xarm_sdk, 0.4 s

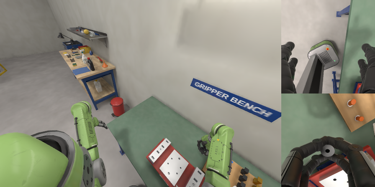R 499 -304 156, 1 -1 -100, -90 -44 -1, 0, tips 19 -5 145, 18 2 145, -18 5 144, -18 -7 145. L 325 442 245, 0 0 -100, 87 -50 0, 126, tips 18 74 147, 18 -74 147, -18 -74 147, -18 74 147. Base. Camera 113 28 888, 72 25 -64, 33 -94 0
right.set_servo_cartesian([499.0, -304.2, 156.0, -179.6, -0.8, -63.9])
right.set_gripper_position(0)
right.move_thumb(19.1, -4.8, 144.9)
right.move_index(18.4, 1.6, 145.1)
right.move_middle(-18.4, 5.2, 143.9)
right.move_ring(-18.4, -6.8, 144.6)
left.set_servo_cartesian([325.3, 442.4, 244.7, -179.9, -0.2, 60.2])
left.set_gripper_position(850)
left.move_thumb(18.4, 74.0, 146.6)
left.move_index(18.4, -74.0, 146.5)
left.move_middle(-18.4, -74.0, 146.5)
left.move_ring(-18.4, 74.1, 146.5)
base.move(0.0, 0.0, 0.0)

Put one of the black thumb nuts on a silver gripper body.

right.set_servo_cartesian([472.2, -211.8, 177.3, -179.9, -0.2, -63.9])
right.set_gripper_position(1)
right.move_thumb(18.1, 7.1, 138.6)
right.move_index(18.4, -17.9, 133.7)
right.move_middle(-18.4, -11.1, 135.1)
right.move_ring(-18.4, 11.6, 134.8)
left.set_servo_cartesian([325.2, 443.1, 244.7, -180.0, -0.2, 60.2])
base.move(0.1, 0.1, 0.0)
